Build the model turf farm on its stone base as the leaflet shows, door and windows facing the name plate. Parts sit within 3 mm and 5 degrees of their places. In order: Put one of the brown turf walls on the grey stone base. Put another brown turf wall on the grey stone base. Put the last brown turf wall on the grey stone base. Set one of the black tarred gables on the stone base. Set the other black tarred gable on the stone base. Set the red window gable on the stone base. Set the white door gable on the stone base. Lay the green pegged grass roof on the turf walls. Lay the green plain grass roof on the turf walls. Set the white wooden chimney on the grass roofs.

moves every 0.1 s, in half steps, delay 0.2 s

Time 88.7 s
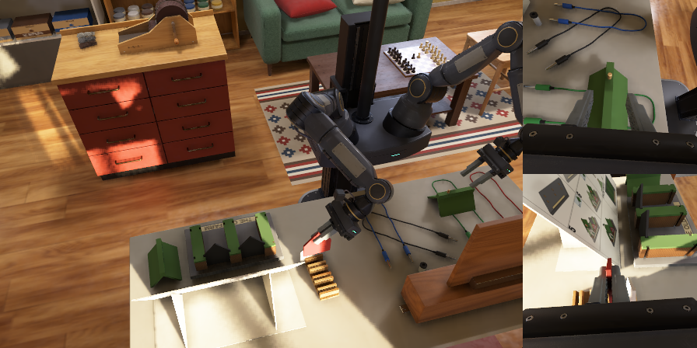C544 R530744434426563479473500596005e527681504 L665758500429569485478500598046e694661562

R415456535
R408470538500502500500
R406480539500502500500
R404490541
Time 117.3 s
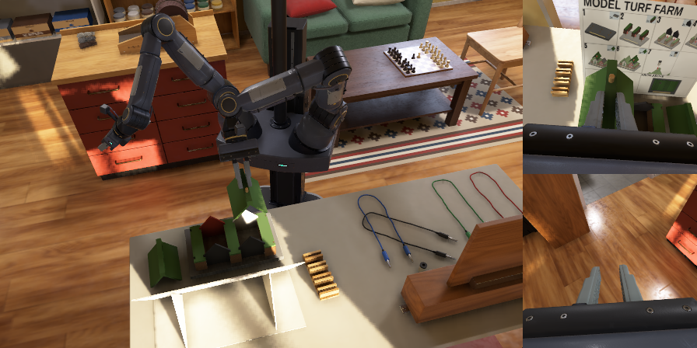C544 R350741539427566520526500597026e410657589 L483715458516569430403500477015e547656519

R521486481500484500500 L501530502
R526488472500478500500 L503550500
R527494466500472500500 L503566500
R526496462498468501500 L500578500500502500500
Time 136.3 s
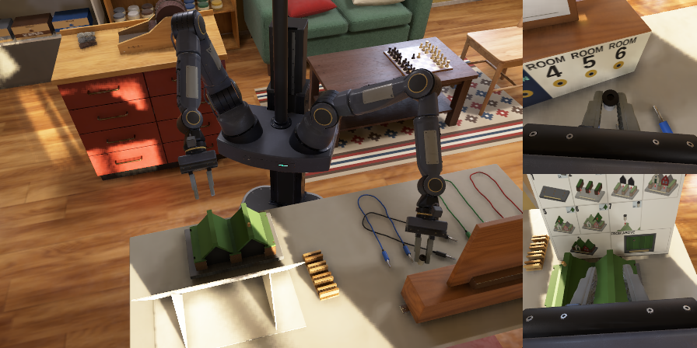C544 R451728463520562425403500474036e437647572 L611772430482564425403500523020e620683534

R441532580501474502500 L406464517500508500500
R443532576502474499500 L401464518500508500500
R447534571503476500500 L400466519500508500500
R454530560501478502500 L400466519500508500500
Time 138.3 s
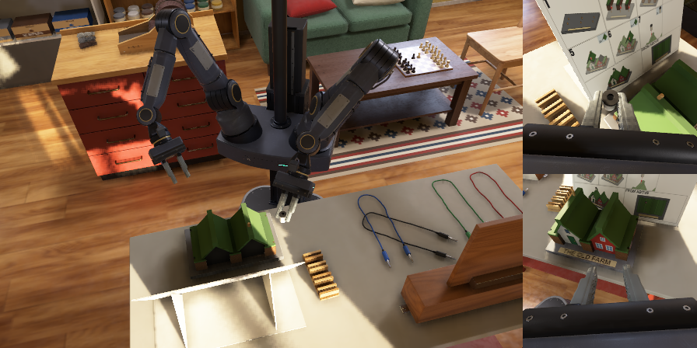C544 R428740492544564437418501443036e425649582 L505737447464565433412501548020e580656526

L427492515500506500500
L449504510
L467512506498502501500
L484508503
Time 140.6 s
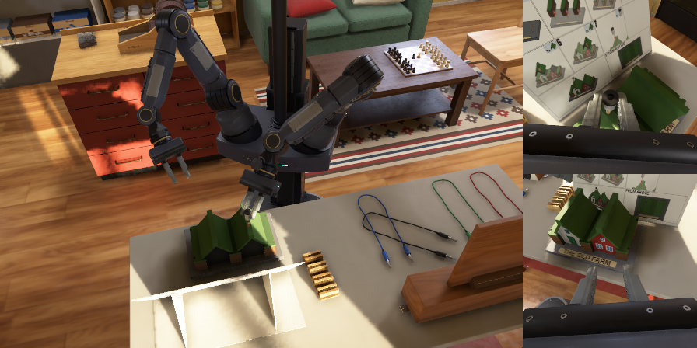C544 R429740492544564437418501443036e425649582 L482739450460565435415502553020e568661514

L501510502
L501510502
L501510502
L501510502
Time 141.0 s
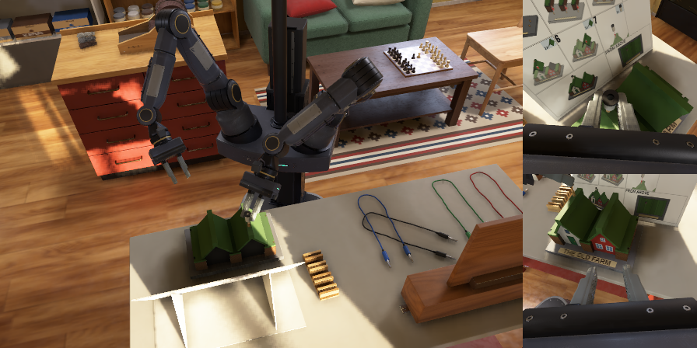C544 R429740492544564437418501443036e425649582 L482741450461565435415502553020e568662513

L501510502
L503510503
L503510503
L501510502
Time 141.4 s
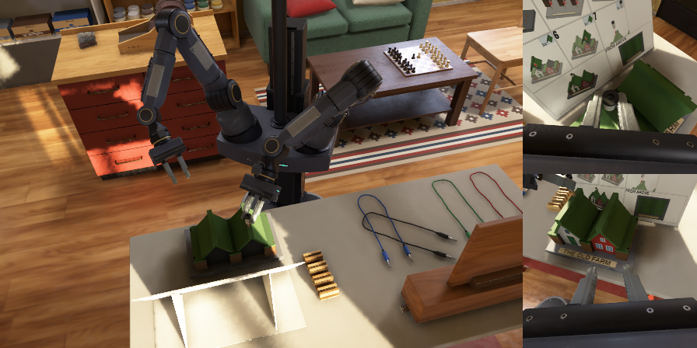C544 R429740492544564437418501443036e425649582 L482744450461565435415502553020e567663511

L501510502
L501510502
L501510502
L501510502
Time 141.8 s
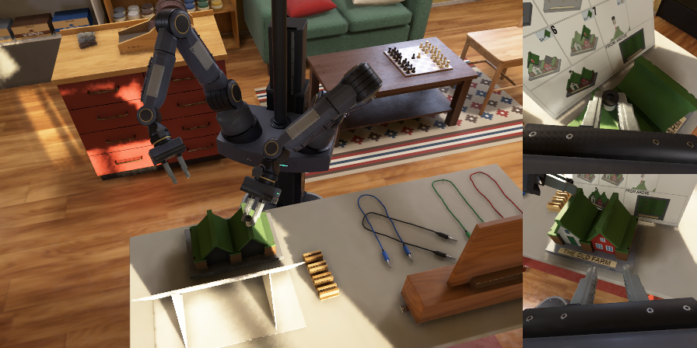C544 R429740492544564437418501443036e425649582 L482746450461565435415502553020e567664510

L501510502
L501508502
hold
L501498502
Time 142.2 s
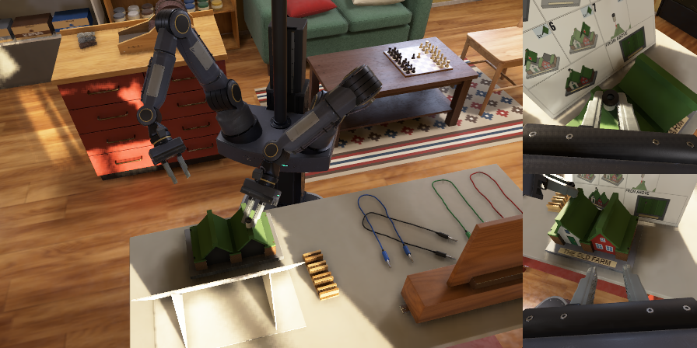C544 R429740492544564437418501443036e425649582 L482748450460564434415502553020e567665508

hold
hold
hold
hold
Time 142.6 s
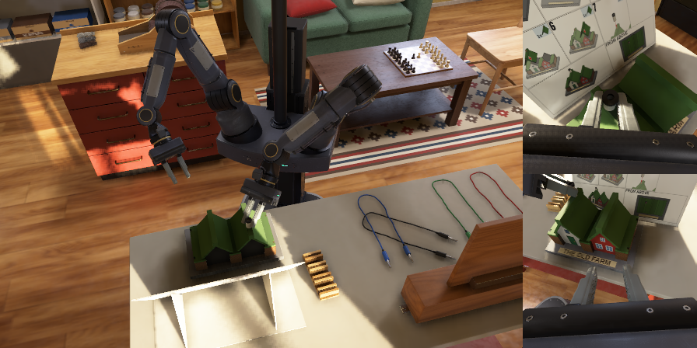C544 R429740492544564437418501443036e425649582 L482748450461565435415502553020e567665508

hold
L501500502500500500521
hold
hold
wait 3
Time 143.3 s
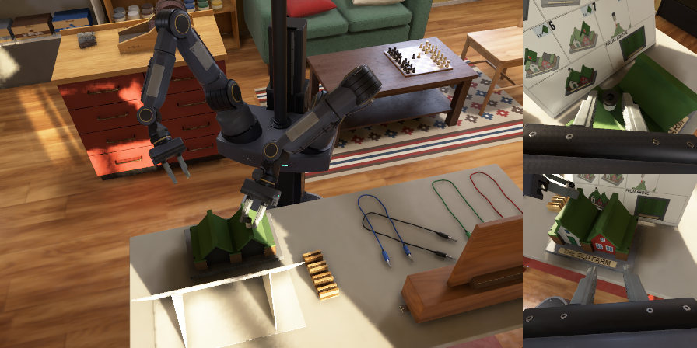C544 R429740492544564437418501443036e425649582 L482748450461565435415502553040e567665508

L504492505
L512476511500504500500
L526464520500508500500
L548464525501516502500
L558470525501520502500
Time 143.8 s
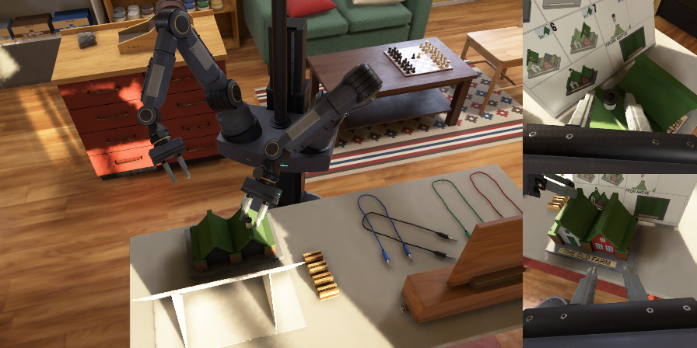C544 R429740492544564437418501443036e425649582 L483746451460565435416502554041e568664510

L548482518500516500500
L536492512500514500500
L529498510501512502500
L529498510501512502500
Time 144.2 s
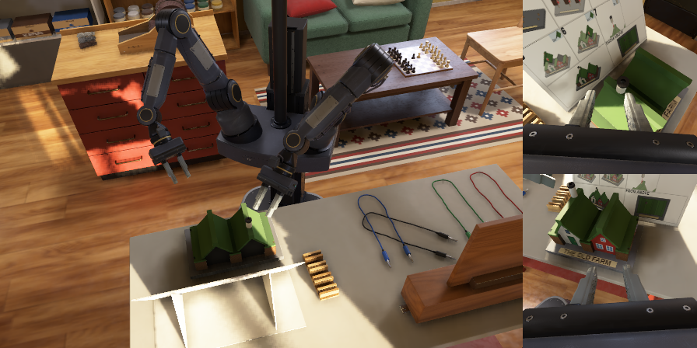C544 R429740492544564437418501443036e425649582 L494740456452565440423502564041e577657523

L530496509500510500500
L529494510500510500500e537508511
L530498512502512499500e569530496
L537502511502514499500e583544492
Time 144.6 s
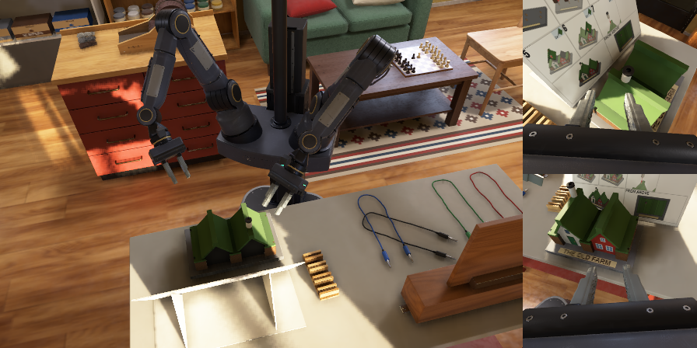C544 R429740492544564437418501443036e425649582 L500739458447564445429501570041e579654530

L534500511500516500500e585550494
L534500511498516501500
L534500511498516501540
L544502513500518500540
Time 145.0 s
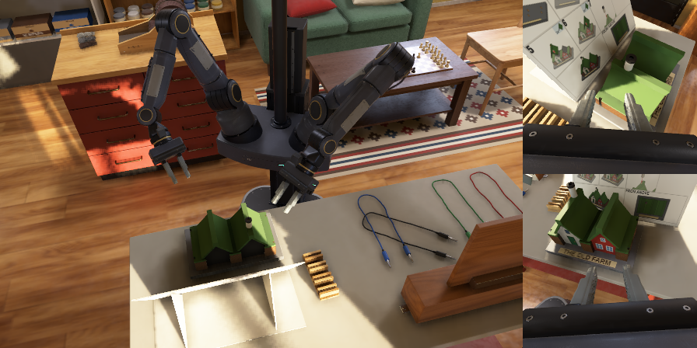C544 R429740492544564437418501443036e425649582 L507739460442565451436501577041e595662529

L561502515501524502540
L568502517501526502540
L561502515501524502540
L537502511500516500537
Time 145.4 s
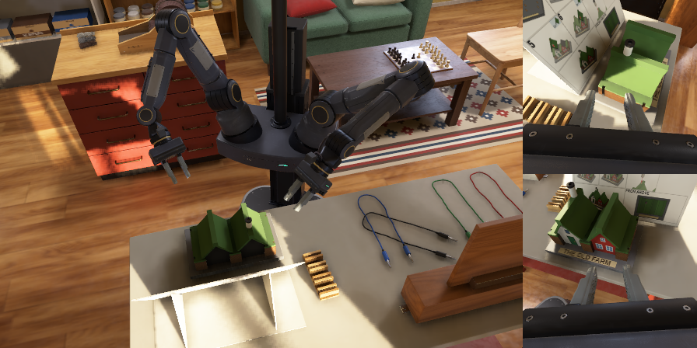C544 R429740492544564437418501443036e424649582 L517740462435565460448500585041e616680531

L512502506500508500500
hold
hold
hold
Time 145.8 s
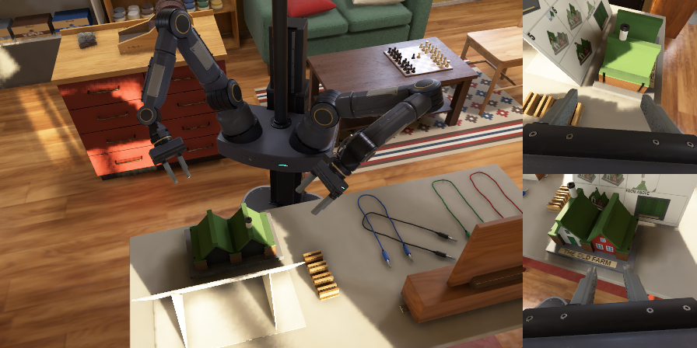C544 R429740492544564437418501443036e425649582 L526740465430564469459500591090e626695534

hold
hold
hold
L498498504
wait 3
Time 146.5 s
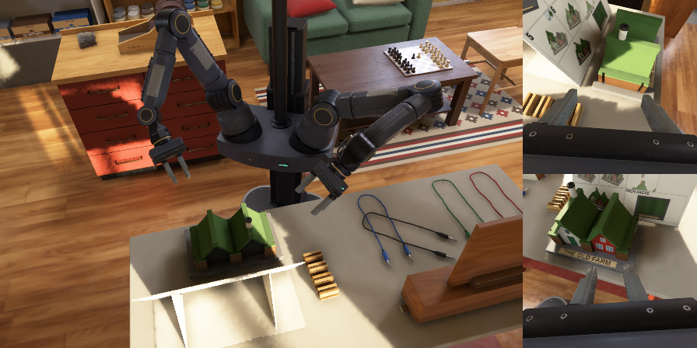C544 R429740492544564437418501443036e425649582 L526740465430564469459499591090e626695534

hold
hold
hold
hold
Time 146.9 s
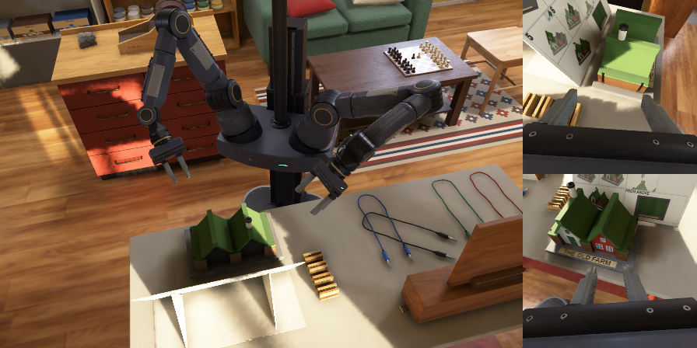C544 R429740492544564437418501443036e425649582 L526740465430564469459499591090e626695534

hold
hold
hold
hold
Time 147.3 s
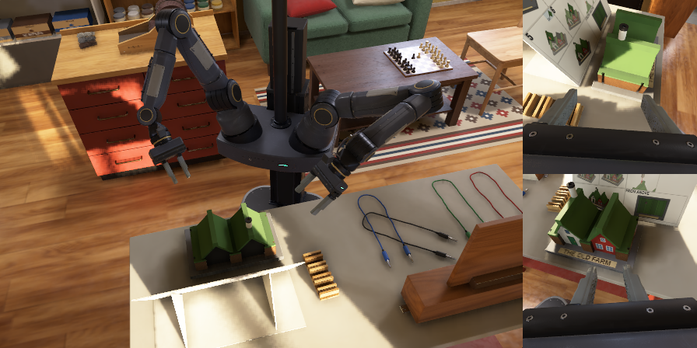C544 R429740492544564437418501443036e425649582 L526740465430564469459499591090e626695534

done
